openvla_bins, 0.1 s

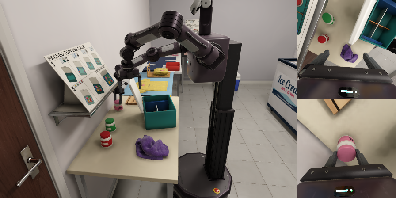R -262 20 1513, -6 95 30, 78 23 -58, 57. L -109 -62 1067, 5 90 43, 94 -20 29, 110. Base. Camera 736, -5 -90 -43

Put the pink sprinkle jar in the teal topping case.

128 123 127 128 128 128 110 128 128 128 128 128 128 255 128 128 128
